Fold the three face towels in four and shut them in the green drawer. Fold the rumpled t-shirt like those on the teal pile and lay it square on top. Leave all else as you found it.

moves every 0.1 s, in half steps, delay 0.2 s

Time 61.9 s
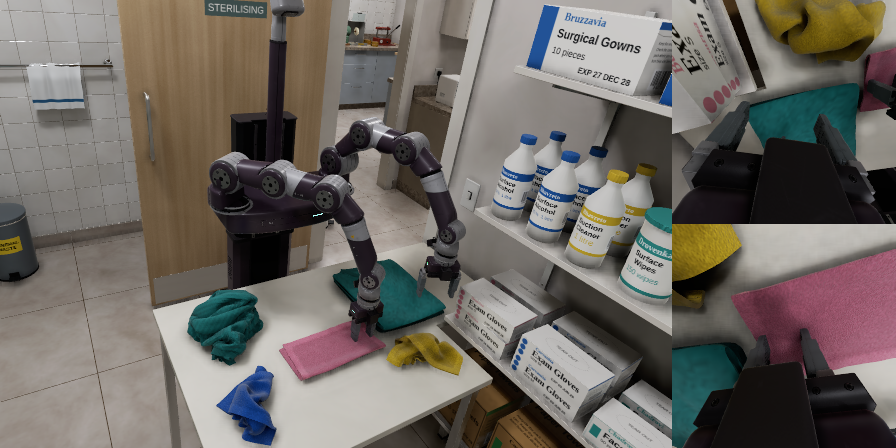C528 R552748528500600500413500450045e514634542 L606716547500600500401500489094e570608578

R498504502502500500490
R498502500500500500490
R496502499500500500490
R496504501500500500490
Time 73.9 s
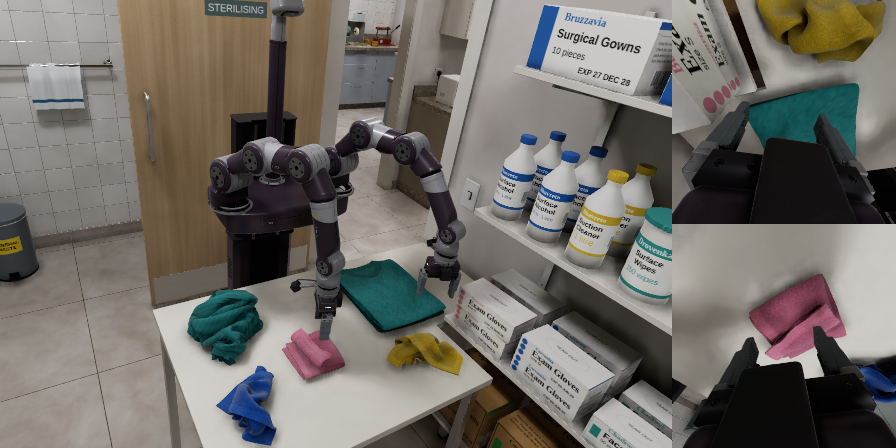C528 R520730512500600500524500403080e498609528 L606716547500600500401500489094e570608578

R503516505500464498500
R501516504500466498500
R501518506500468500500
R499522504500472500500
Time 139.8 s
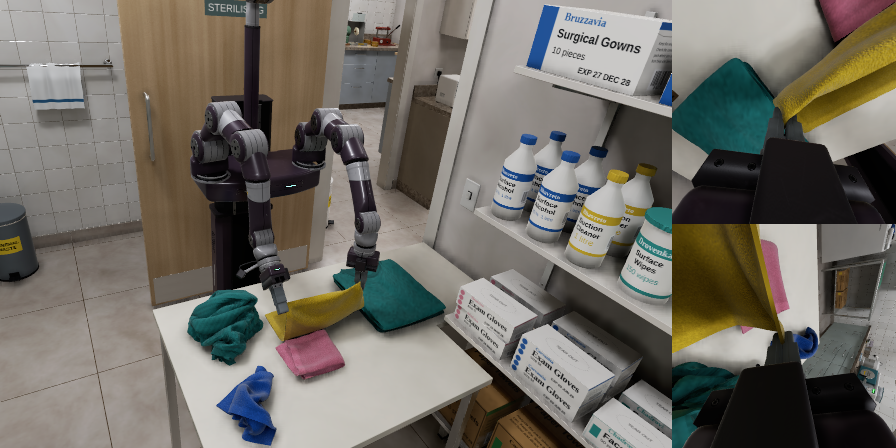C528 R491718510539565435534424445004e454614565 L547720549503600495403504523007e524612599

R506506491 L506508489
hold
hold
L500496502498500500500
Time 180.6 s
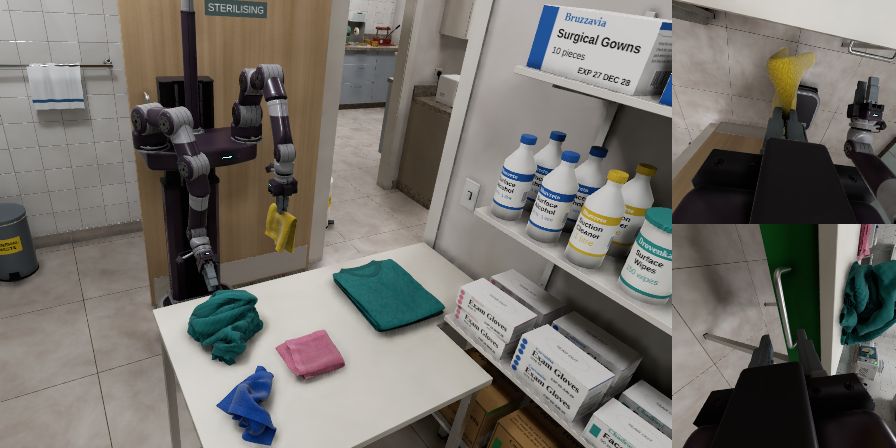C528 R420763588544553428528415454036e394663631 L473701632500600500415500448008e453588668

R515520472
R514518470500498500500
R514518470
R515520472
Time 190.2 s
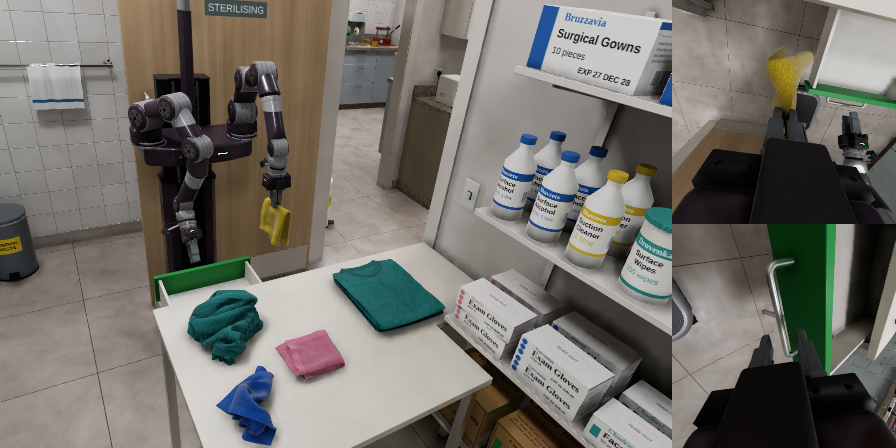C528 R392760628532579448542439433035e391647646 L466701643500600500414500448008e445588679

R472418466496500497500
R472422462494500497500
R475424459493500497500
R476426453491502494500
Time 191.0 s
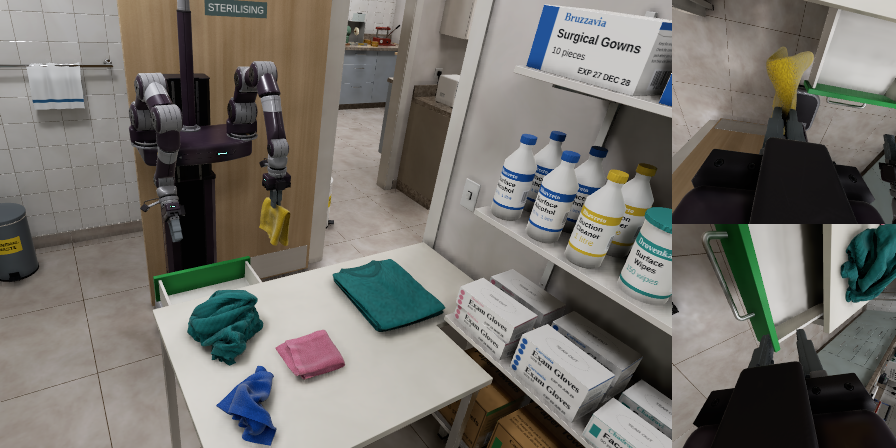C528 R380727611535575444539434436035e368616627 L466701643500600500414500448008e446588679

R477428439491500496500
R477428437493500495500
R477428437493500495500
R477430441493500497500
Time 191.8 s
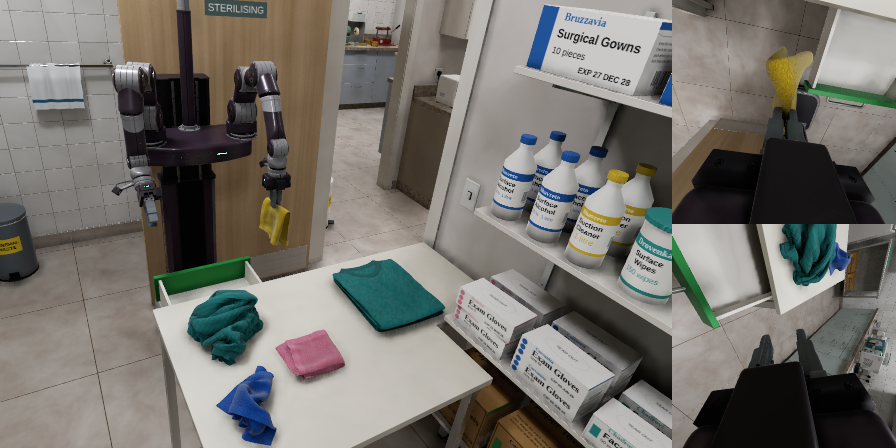C528 R370697584540566436535425444035e345589628 L466701643500600500414500448008e446588679

hold
hold
hold
hold
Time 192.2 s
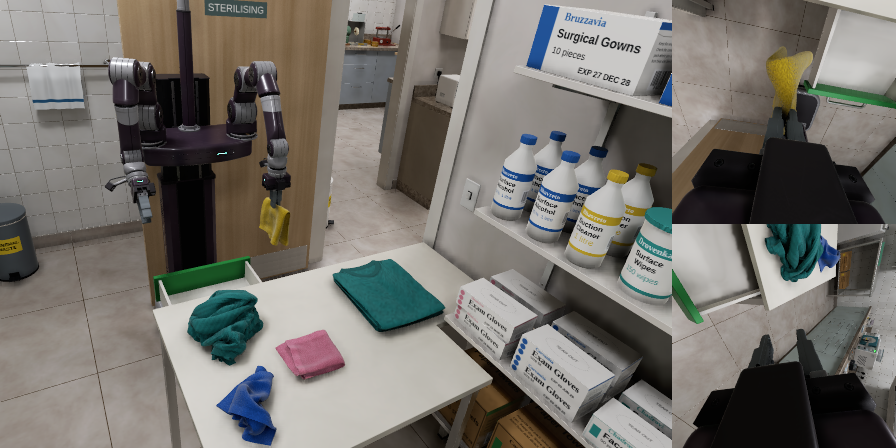C528 R369693582540564435534423445035e344588629 L466701643500600500414500448008e445588679

hold
R501498504
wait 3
B503497500
B512489500
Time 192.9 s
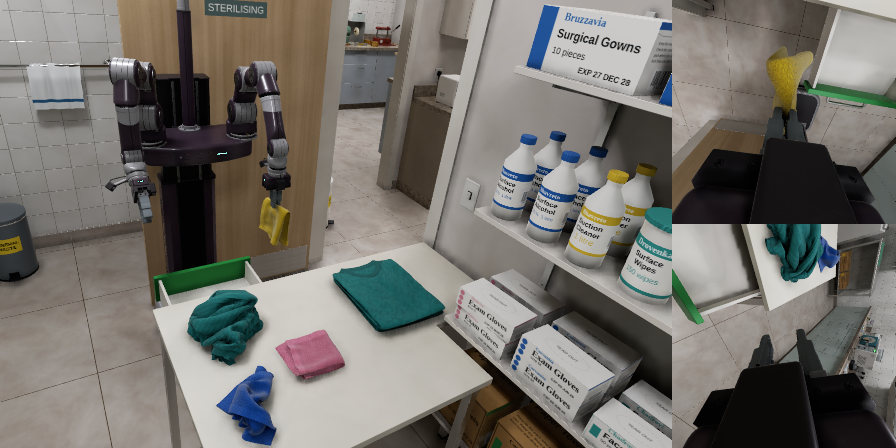C528 R369693582540564435534423445035e344588629 L466701643500600500414500448008e445588679

B524480499
B531474498
B531473499
R499504496 B524479499
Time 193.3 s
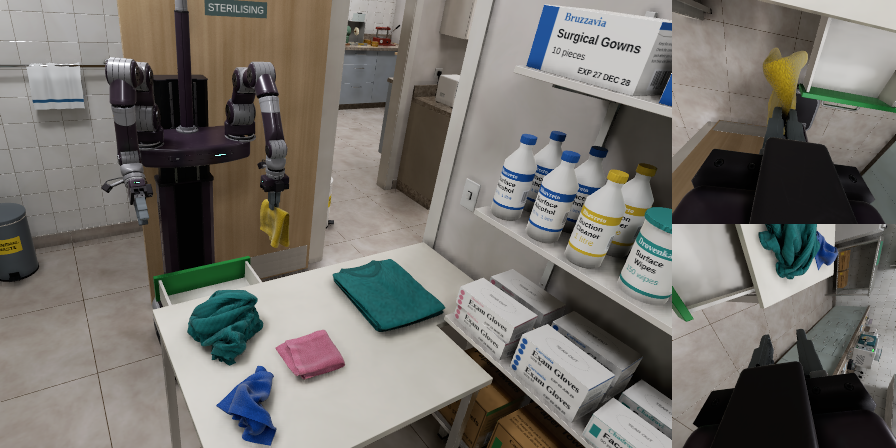C528 R368692574540564434533423446035e343588622 L465700635500600500414500448008e444588671

B512490499
hold
hold
hold
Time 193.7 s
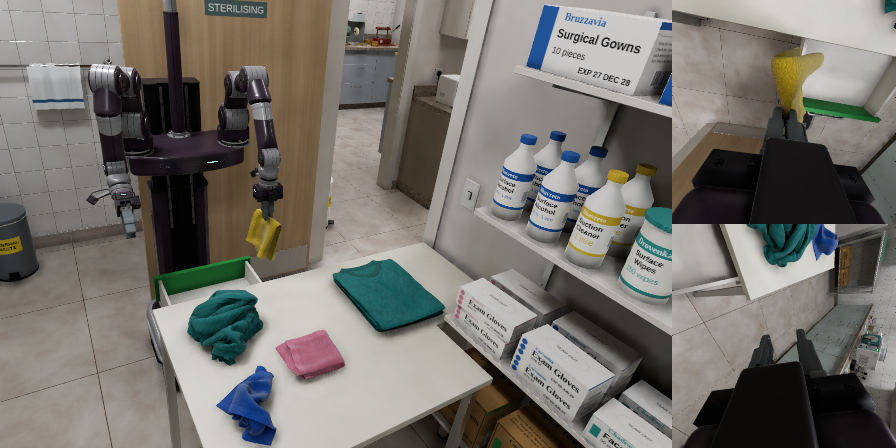C528 R365694559540565435533424444035e340588609 L462701620500600501414501449008e442587658

hold
hold
hold
R499496504
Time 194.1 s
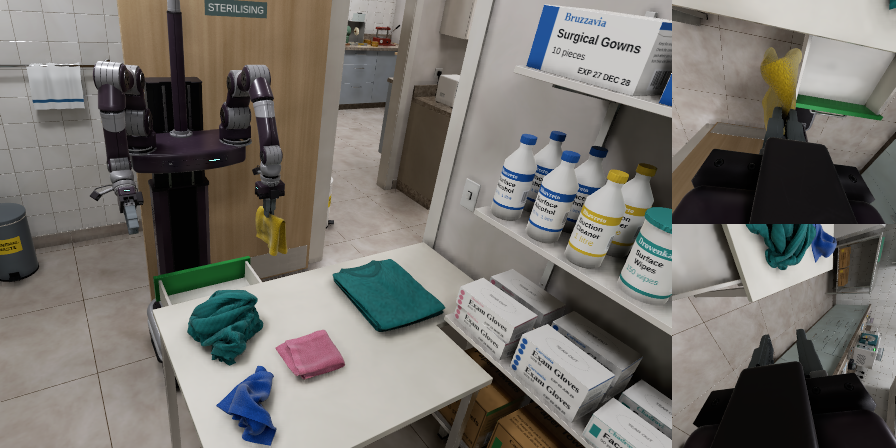C528 R365694562539564435533424445035e341588609 L463701622500600500414500449008e442588658

hold
hold
hold
L500500500
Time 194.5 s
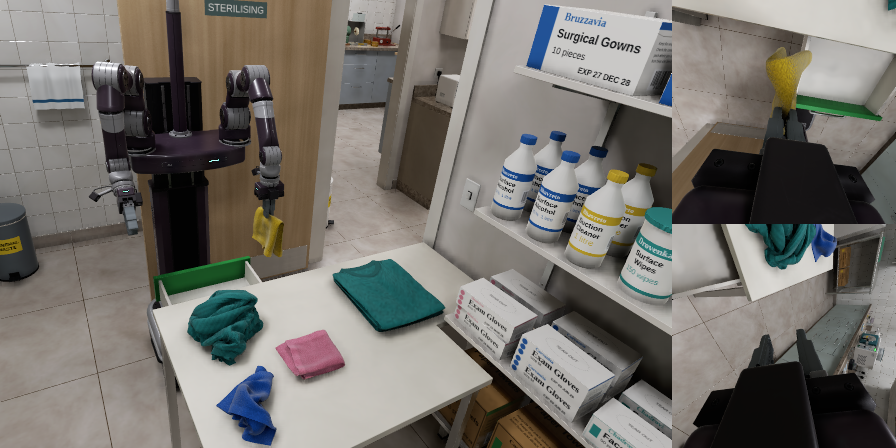C528 R365693562540564434533423445035e341588609 L463701622500600500414500449008e442588658

R500510500e500512500 L500510500e500512500
R500526502e500528500 L500526502e500528500
R499540504e500542498 L499540504e500542498
R500546502e501550494 L500548502e503548496
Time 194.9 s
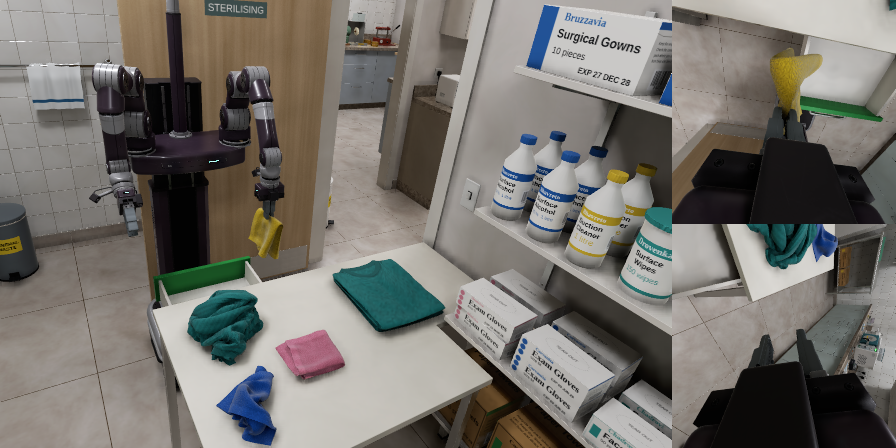C528 R365697562540564435533424445035e341591609 L463704622500600500414500449008e442591658

R500548502e501550494 L500550502e503548496
R500546502e500548498 L500546502e500546498
R500538502e500540502 L500536502e498540502
R500526502e498530510 L500524502e497532506
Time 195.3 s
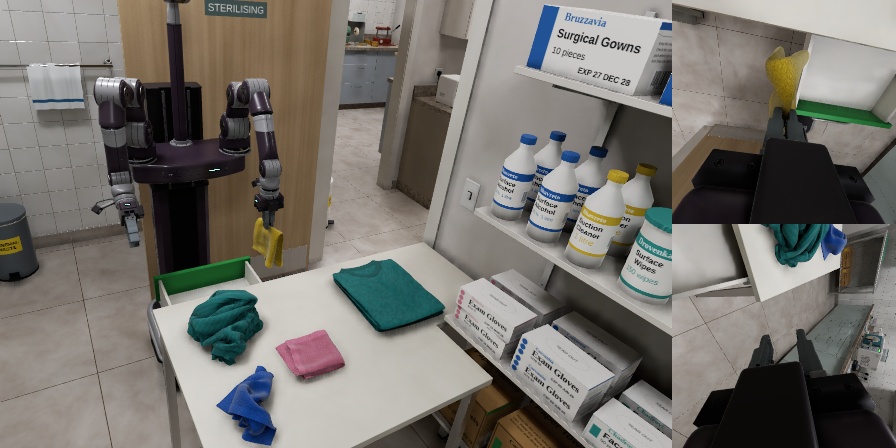C528 R365707562540564434533423445035e341602608 L463715622500600501414500449008e443601657

hold
L500500502
hold
hold
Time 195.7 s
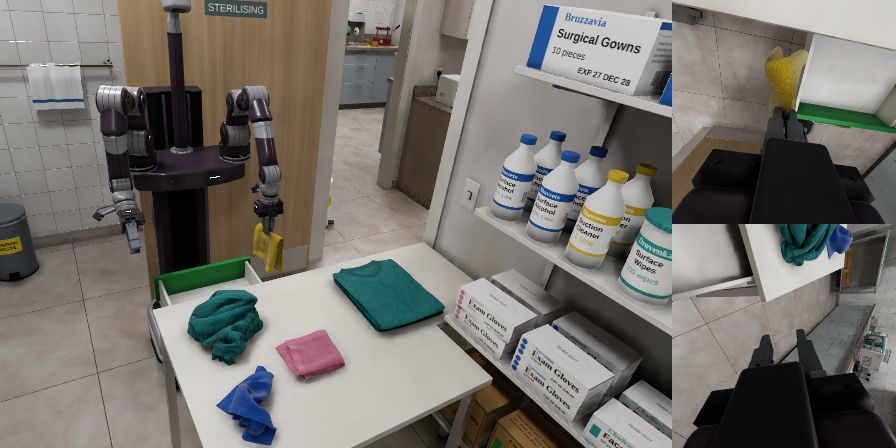C528 R365711562540564434533423445035e341605609 L463718622500600500414500449008e442605658

hold
hold
hold
hold
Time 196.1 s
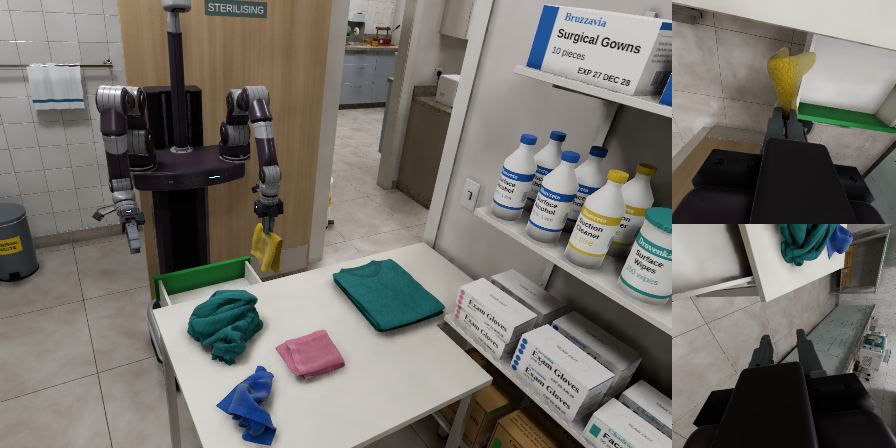C528 R365711562540564434533423445035e341605609 L463718622500600500414500449008e442605658

hold
L481498490
L461498478
L442496465
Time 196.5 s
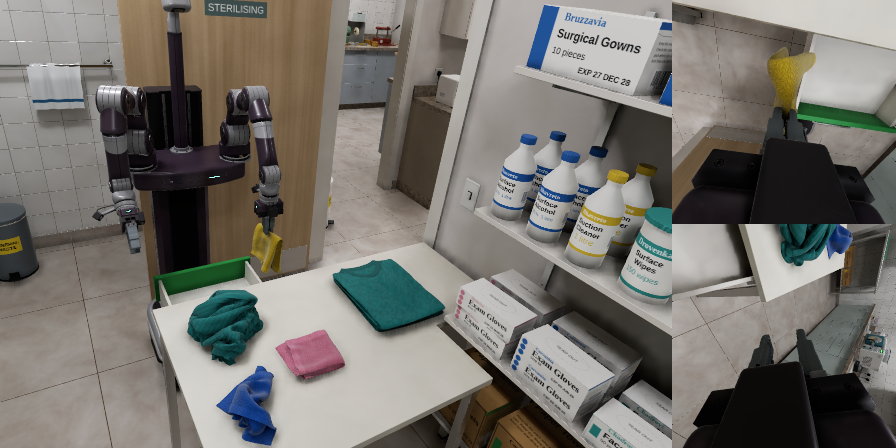C528 R366711562539564434533423445035e341605609 L461718621500600500414500448008e441605657

L427496454
L422496451
L422496451
L423496453
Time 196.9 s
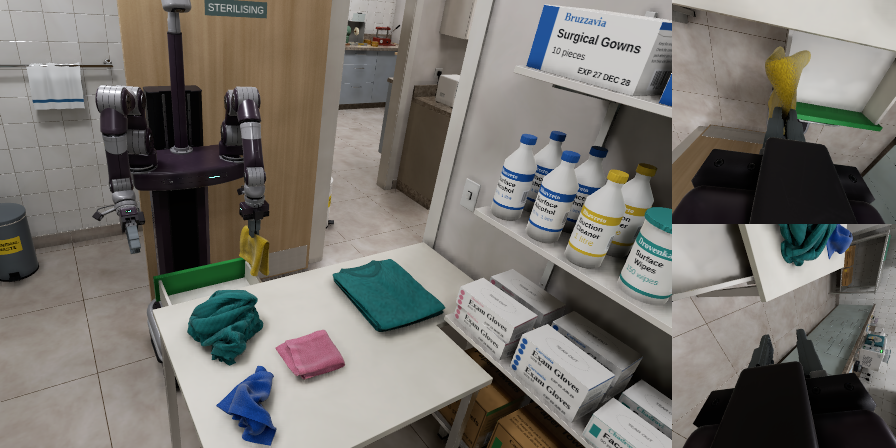C528 R365711562539564434533423445035e341605609 L449718613501600501414501448008e435606654

L425496453498498502500
L425496455
L425496455
L427500456
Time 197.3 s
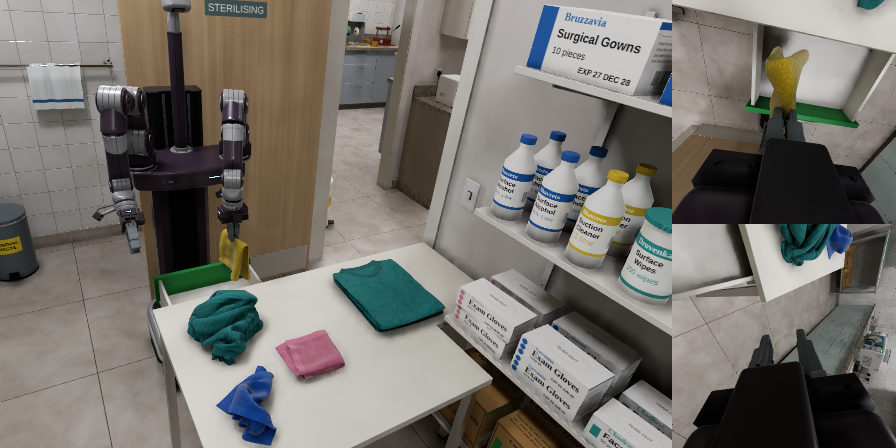C528 R365711562539564434533423445035e341605609 L430717601501600500415501448008e423609647

L429508458
L427520456
L425532455
L429542458
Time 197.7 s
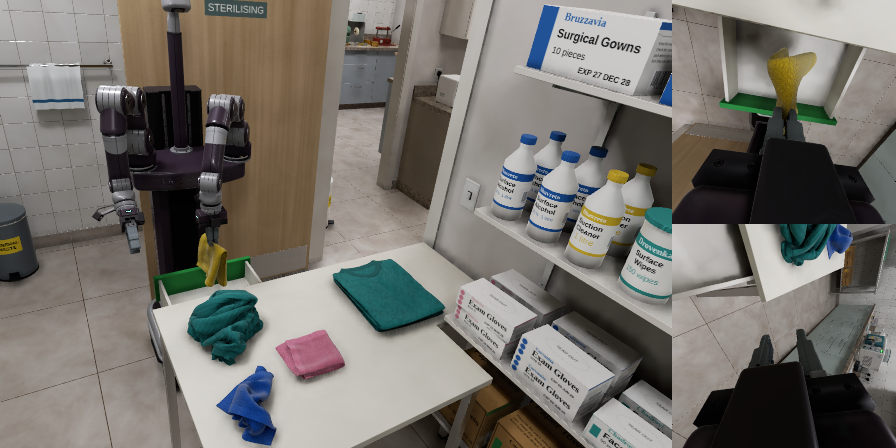C528 R365711562539564434533423445035e341605609 L416719592500600500415501448008e417612643

L440548464
L458550476
L478550488
L493552497
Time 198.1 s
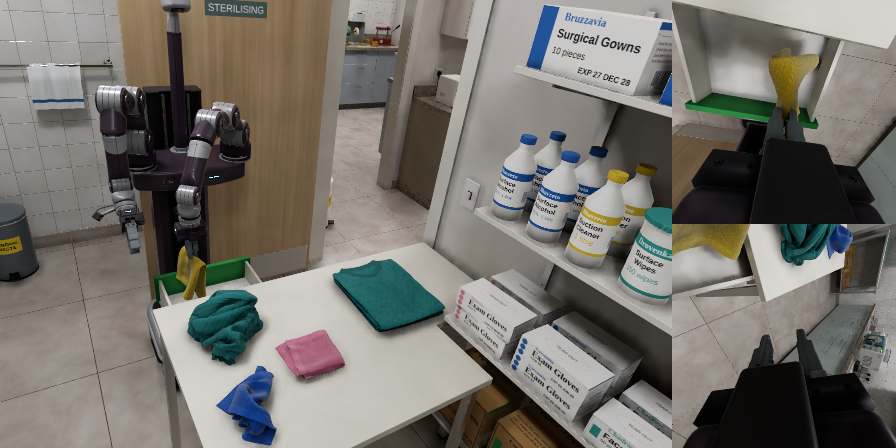C528 R365711561539564434533423445035e341605609 L401730583500600501415501448008e407627635

L504552503
L509548508
L514544511
L523540517
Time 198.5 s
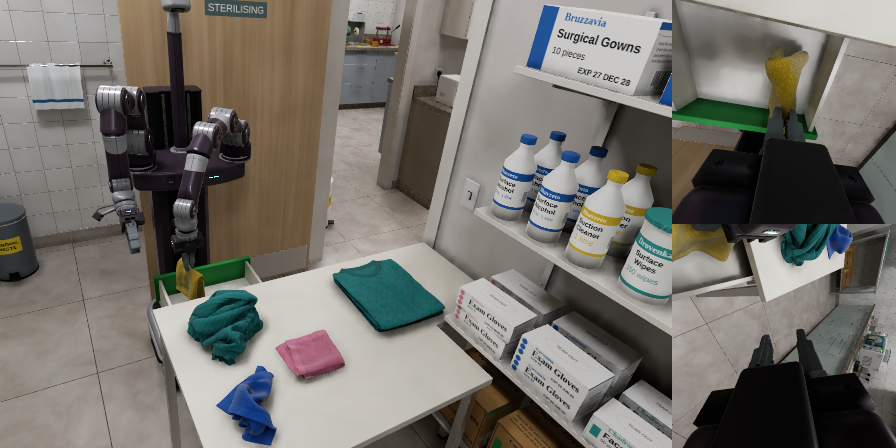C528 R365711562540564434533423445035e341605609 L401741583500600500415500448008e406636633

L532538522
L536536525
L538534525
L536534525
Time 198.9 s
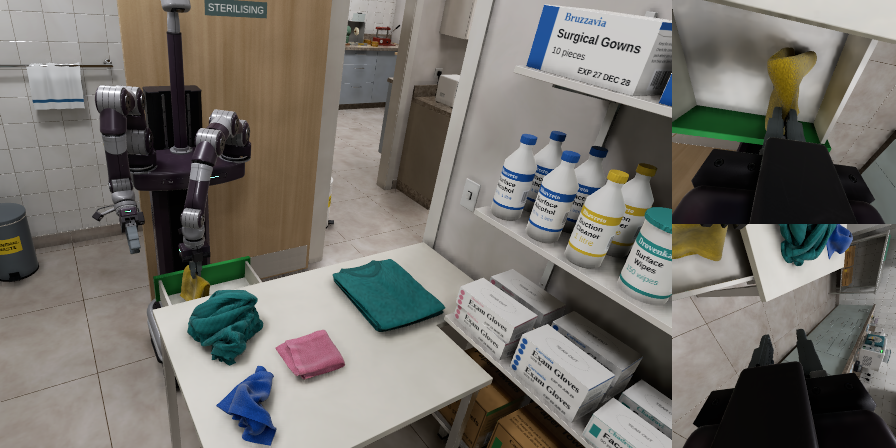C528 R365711562540564434533423445035e341605609 L407750586500600500415500448008e410640632

L534534523
L534536525
L536536525
L534534523
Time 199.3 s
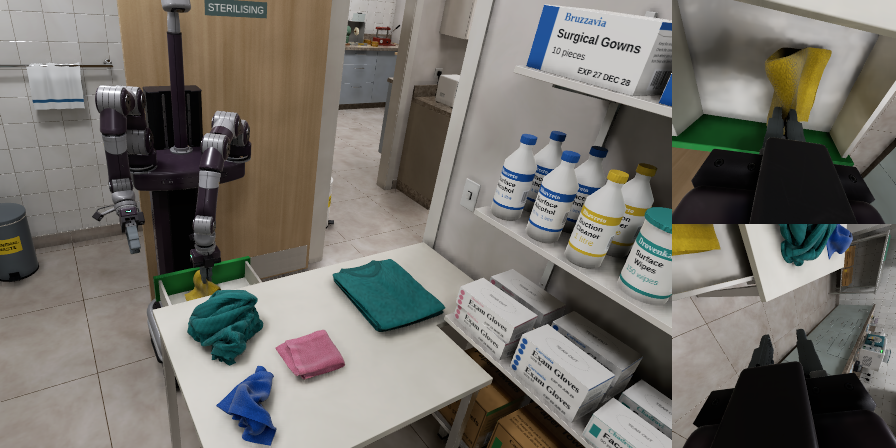C528 R365711562540564434533423445035e341605609 L415758591500600500415500448008e415644632

L532532522
L532530522
L534528523
L532526522
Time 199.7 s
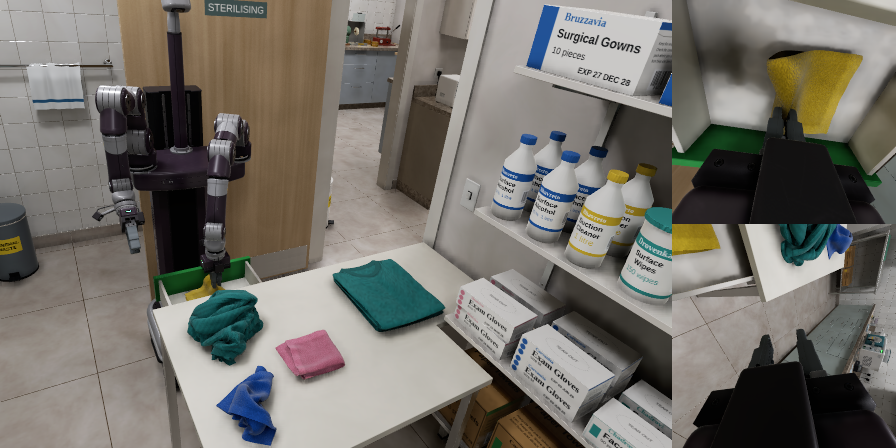C528 R365711562540564434533423445035e341605609 L422766596500600500415500448008e420649632

L530524522
L531522520
L531520520
L523516517
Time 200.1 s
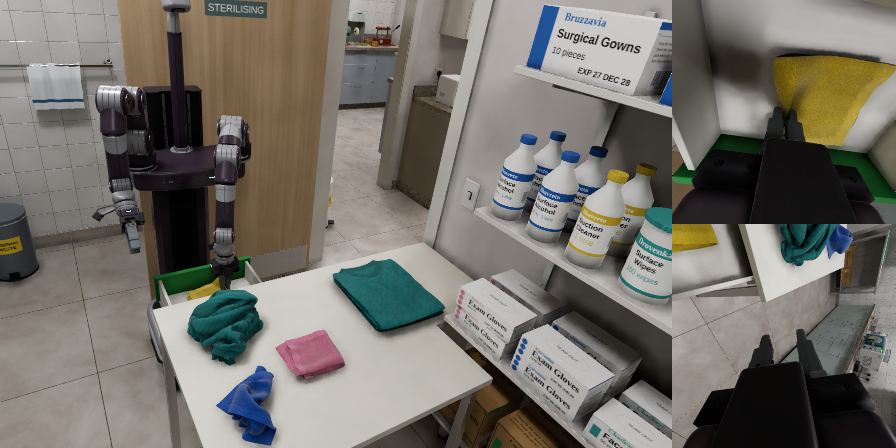C528 R365711562540564434533423445035e341605609 L428771600500600500415500448008e423652633

L516512511
hold
L503500505
hold
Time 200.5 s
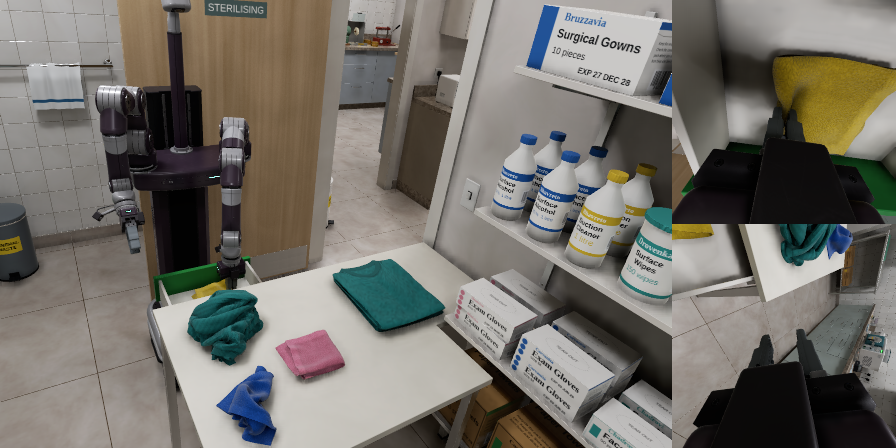C528 R365711562540564434533423445035e341605609 L433775602500600500415500448008e427655633

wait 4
L502498502
hold
hold
hold
L500498502500500500540
L500498502500500500540
L502500502500498500535
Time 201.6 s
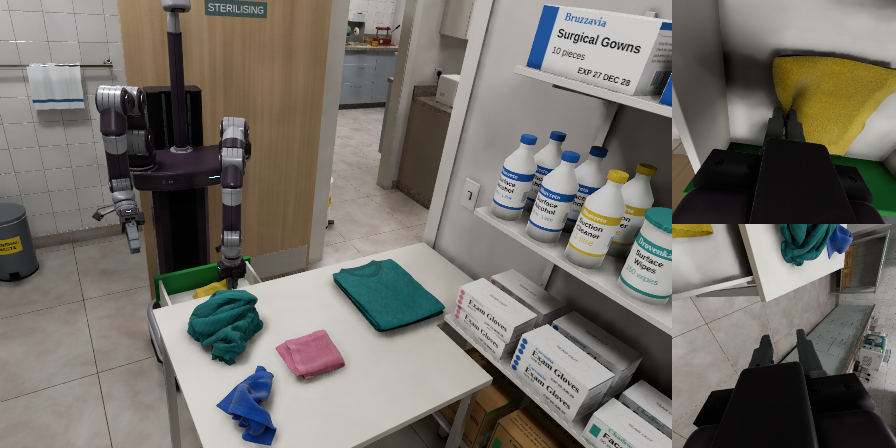C528 R365711562540564434533423445035e341605609 L433775602500600500415500448008e428655633

hold
hold
hold
L500498502
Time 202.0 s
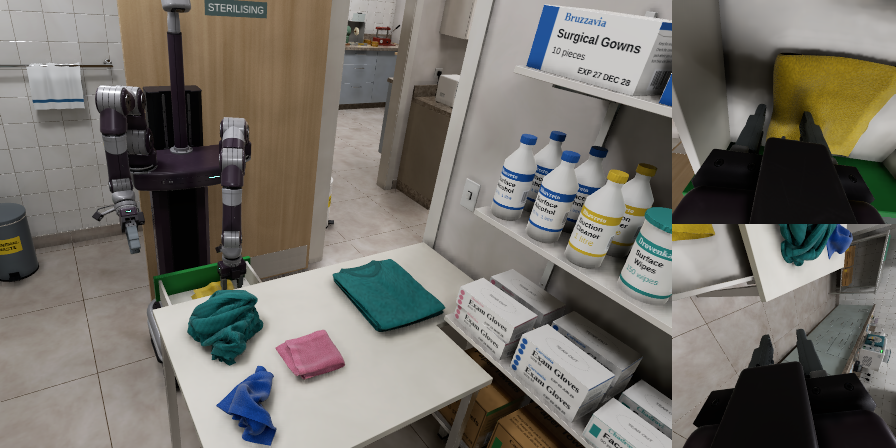C528 R365711562540564434533423445035e341605609 L433775603500600500415500447050e428655633

L500492502500500500540
L500484502500502500540
L502474500500502500514
L502464502
L502458502
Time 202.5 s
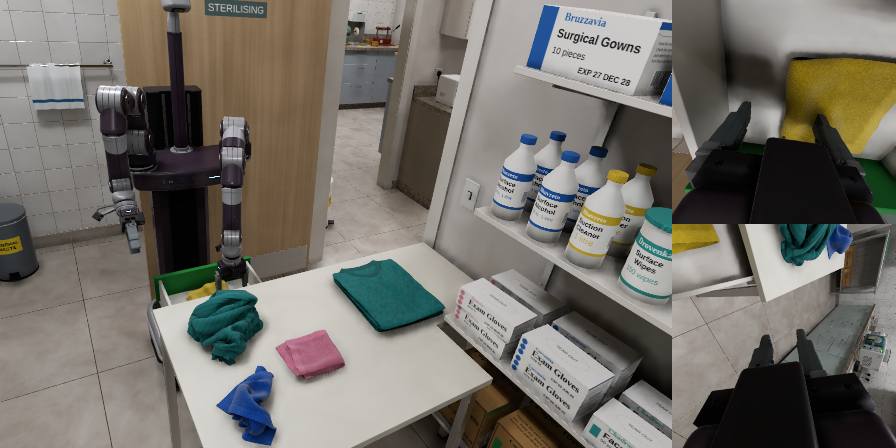C528 R365711562540564434533423445035e341605609 L433773602500600500415500448090e428652634

L502456502
L502450502
L502440502500500498500
L504428503
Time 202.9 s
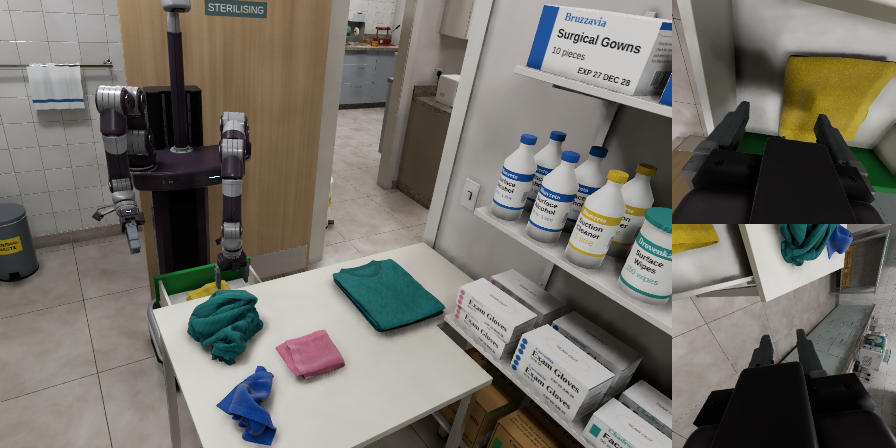C528 R365711562540564434533423445035e341605609 L433764603500600500415500448094e428643635

L503418505500500500500
L505412505
L507406505
L505414505
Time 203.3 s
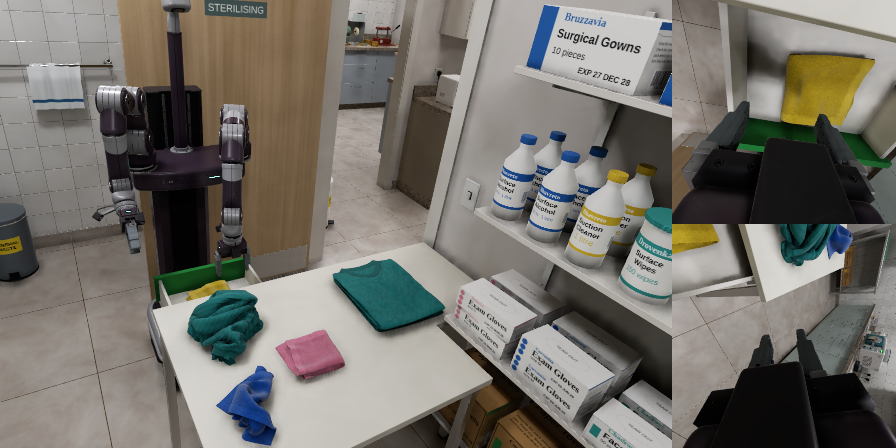C528 R365711562540564434533423445035e341605609 L434748603501600499415500448094e427628639

L503436505
L503462505
L502484502
hold
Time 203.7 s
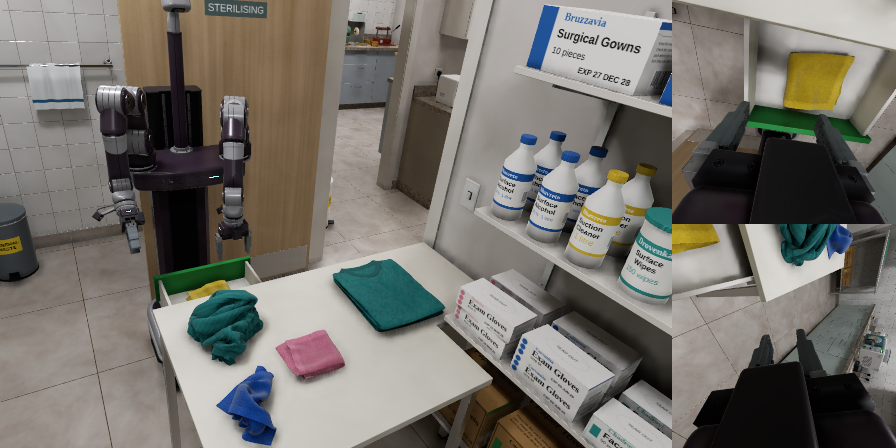C528 R365711562540564434533423445035e341605609 L435733604501600499415500448094e427618643

hold
hold
R500494502 L502494502
R500480502e500484498 L502482502e500484500
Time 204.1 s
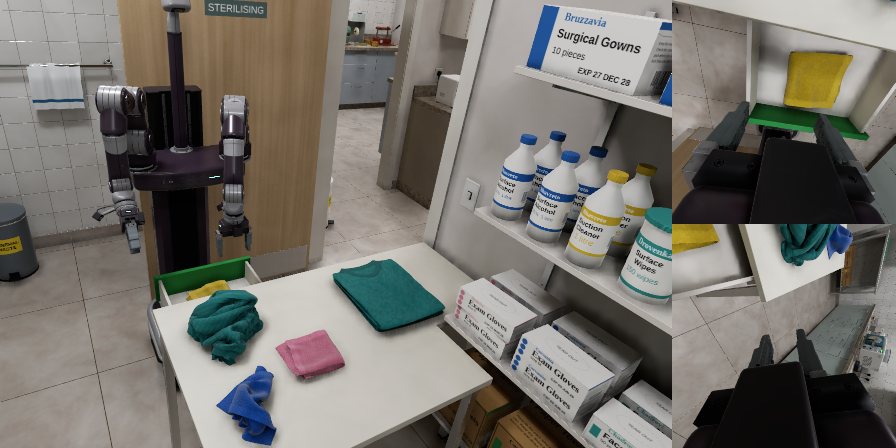C528 R365711562540564434533423445035e341605609 L435731604500600500415500448094e427617644

R499464504e500466498 L500464502e500468498
R499452504e500454500 L500452502e500454500
R499446504e499450504 L499446504e500452502
R502444502e501448504 L499446504e500450502
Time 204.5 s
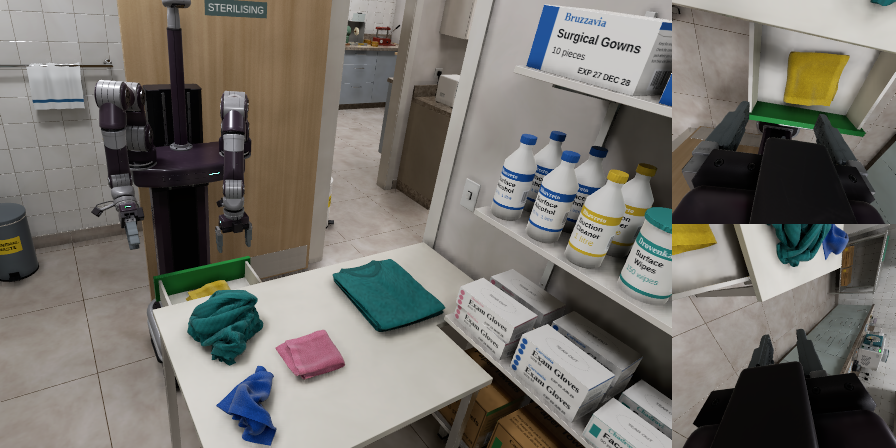C528 R365704562540564434533423445035e341599610 L435724603500600500415500448094e427610644

R502450502e502454500 L500452502e500454498
R502464502e501464492 L502464500e501464494
R500482502e502482490 L502482502e501480494
hold
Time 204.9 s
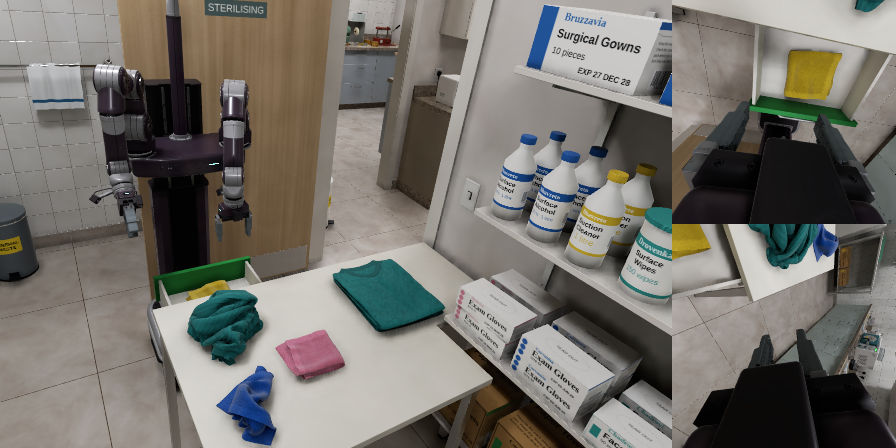C528 R365694562540564434533423445035e341590610 L435714604500600500415500448094e427602644

L500498502
hold
hold
hold
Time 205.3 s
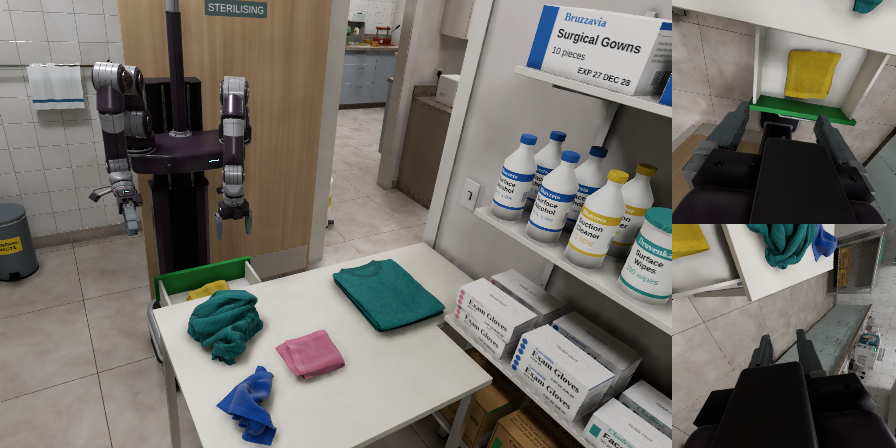C528 R365694562540564434533423445035e341588609 L435713603500600500415500448094e427599643

B503501500
B510502500
B520504500
B529506500
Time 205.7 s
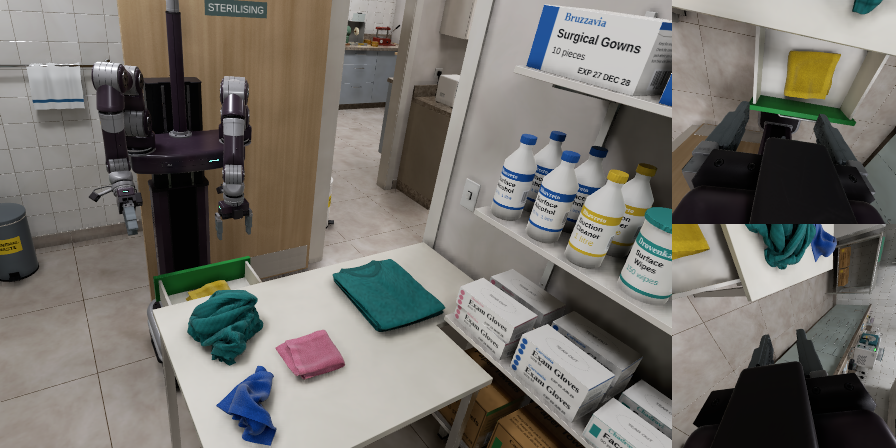C528 R366693561540564434533423445035e341588609 L435713603501600500415500448094e427599643

B537508500
B544510500
B551512500
B556513501
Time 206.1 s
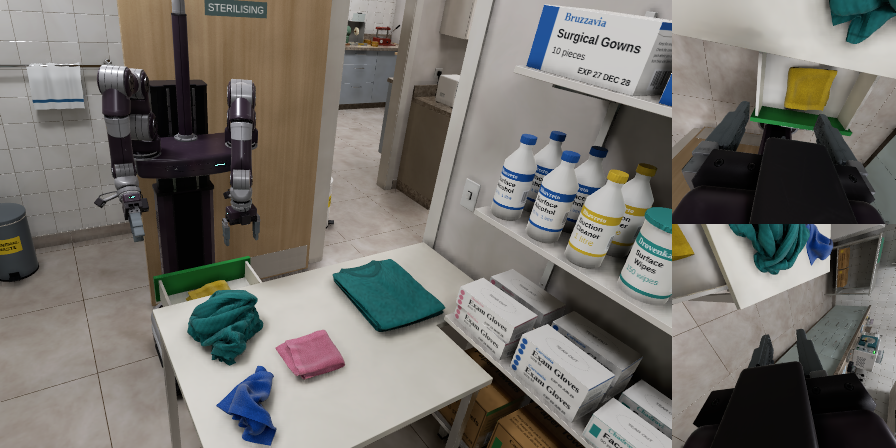C528 R377693549540564434533423445035e353588596 L447713591501600500415500448094e439599631

B559514501
B562514500
B564514500
B562514501
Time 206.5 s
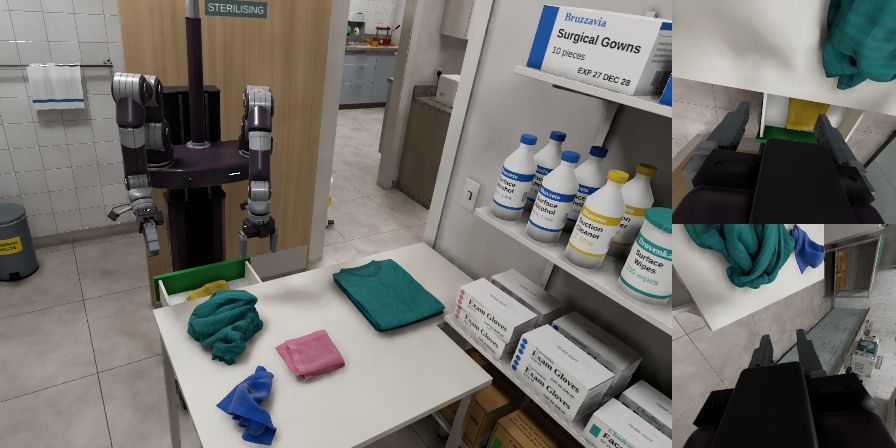C528 R396693530540564434533423445035e372588577 L466713572500600500415500448094e458599612

B561514501
B558513500
B554512500
B547511500
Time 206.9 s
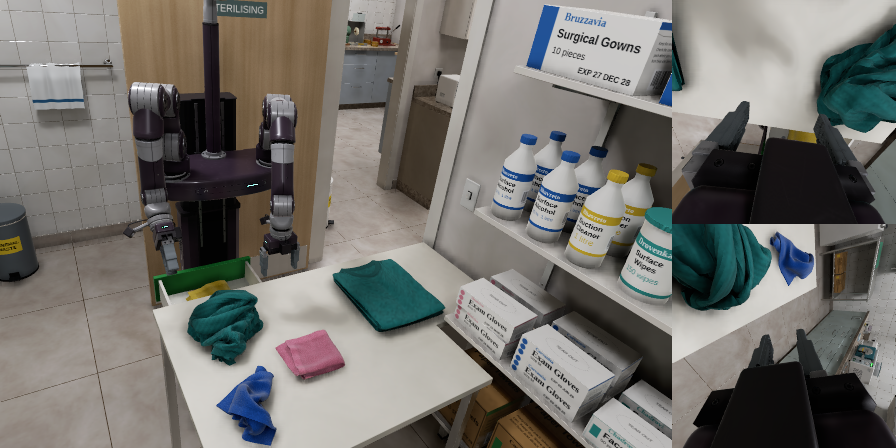C528 R416693510540564435533423445035e391588558 L485713552500600500415500448094e477599593

B541510500
B533508500
B525505500
B516503500
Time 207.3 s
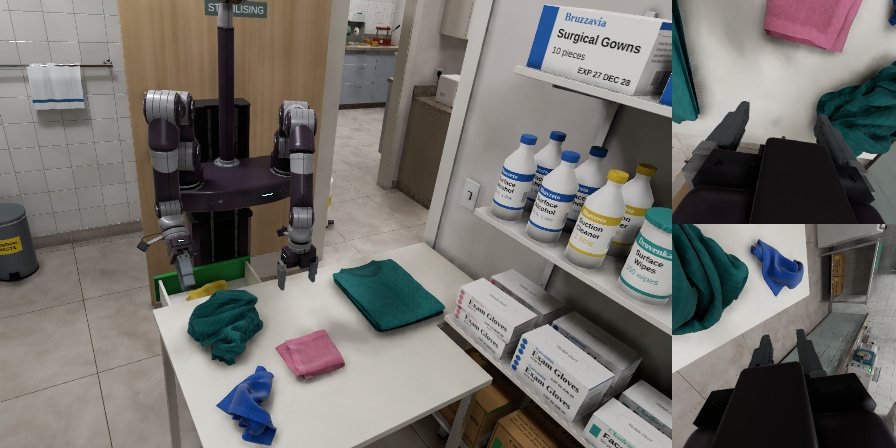C528 R428694498540564435534424445035e401588547 L497714540500600500415500448094e488599582

B507502500
hold
hold
hold
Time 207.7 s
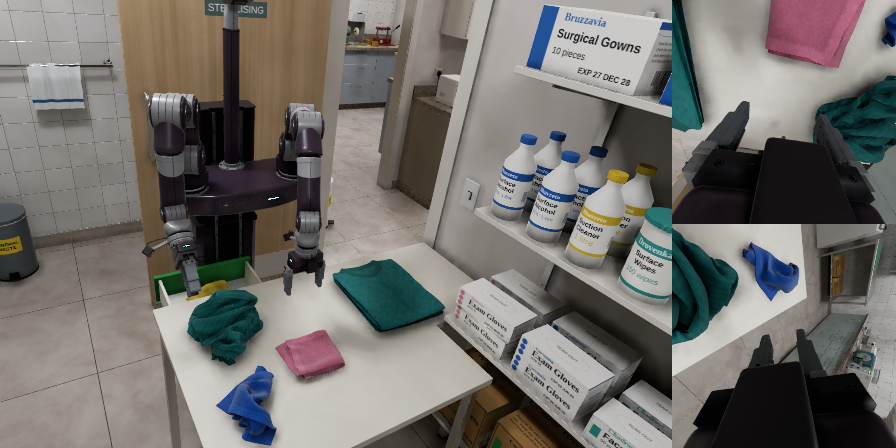C528 R432693494540564435533423445035e407588542 L501713536500600500415500448094e493599576

hold
hold
hold
hold
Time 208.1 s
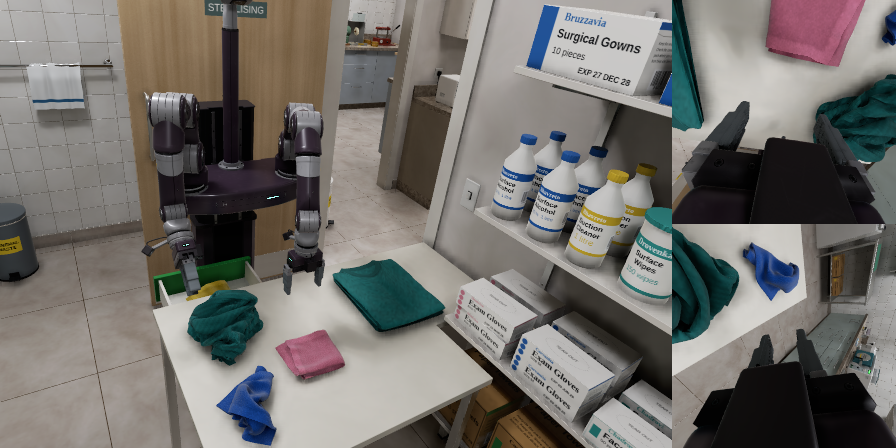C528 R432694494540564435533424445035e407588542 L501713536500600500415500448094e493599576

hold
L496502491496506499500
L490508476492512499500
L483512462490518498500
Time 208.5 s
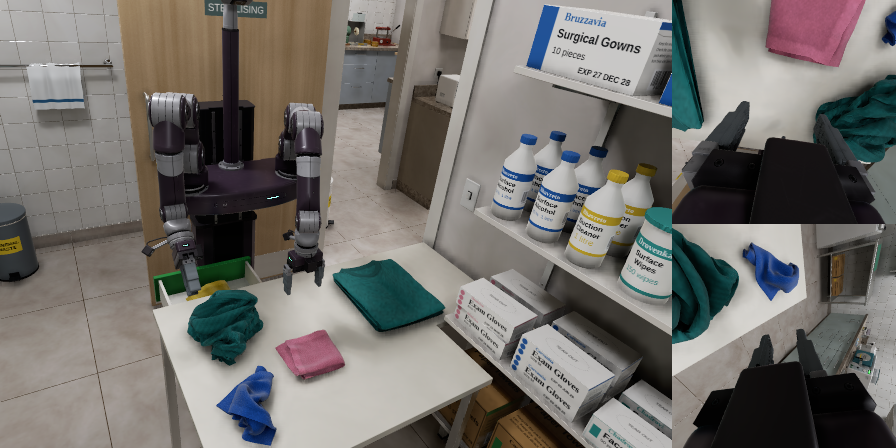C528 R432693494540564435533423445035e407588542 L501714535501600499414500449094e493600576

L480514454486522497500
L479514451484524497500
L477514449484526497500
L477514449484524497500
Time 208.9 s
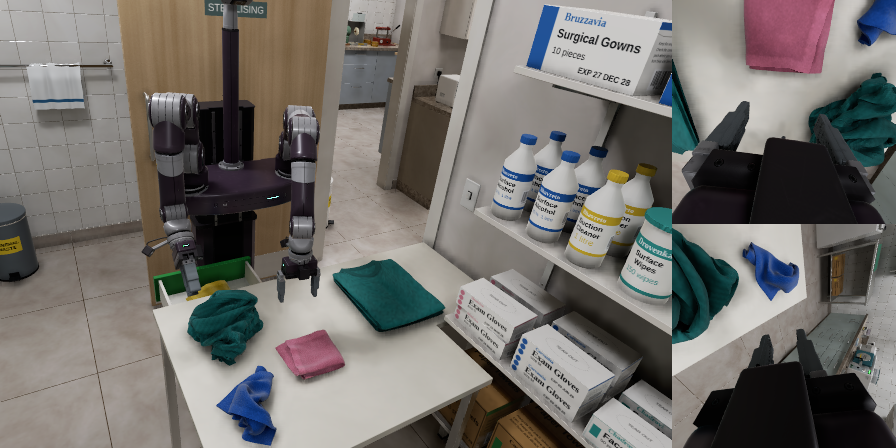C528 R432693494540564435533423445035e407588542 L497717527502600491408498461094e491603574

L477514451484524497500
L477514451484524497500
L479514451484524497500
L477514449484526499500
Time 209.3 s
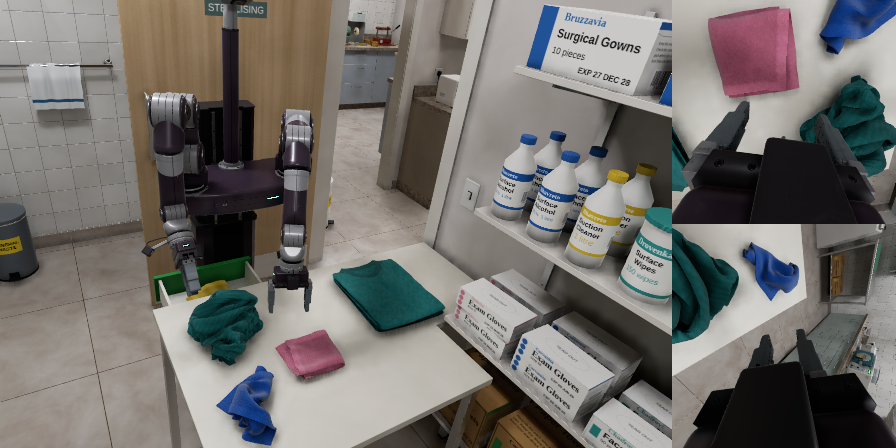C528 R432693494540564435533423445035e407588542 L492721514501598479402497482094e487610570

L477512449484526499500
L477512451484524497500
L477512451484524497500
L483510462486518497500
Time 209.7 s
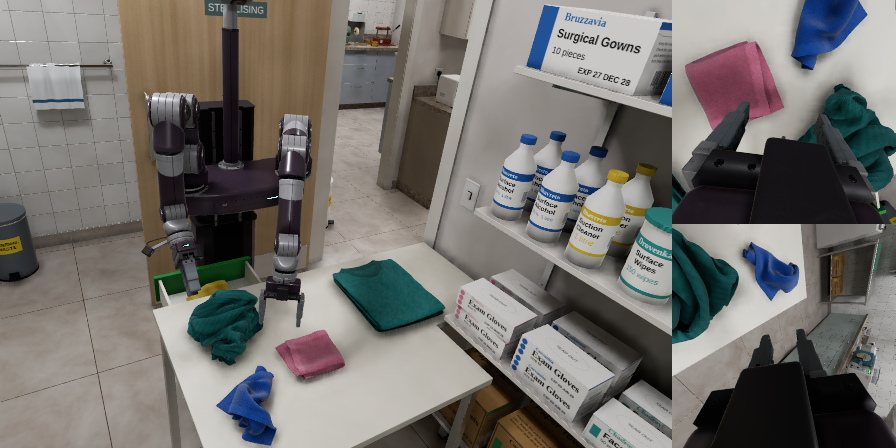C528 R432693494540564435533423445035e407588542 L487724504498595470400498498094e486615568

L488506475490512498500
L494500489494506501500
L498498498498502502500
hold
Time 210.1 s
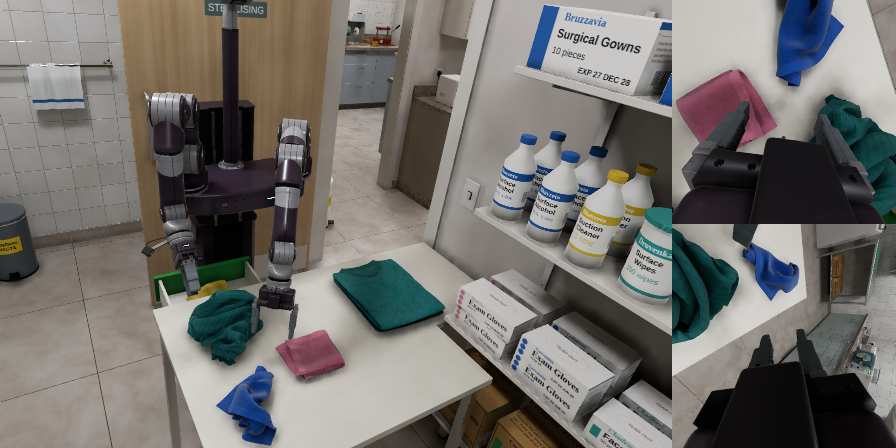C528 R432693494540564435533423445035e407588542 L483726496496593463401500511094e484622566

hold
R502500502
R502508502e500510498 L500496502e500502500
R500518502e500520500 Le500504502
R500524502e500528502 Le501506504
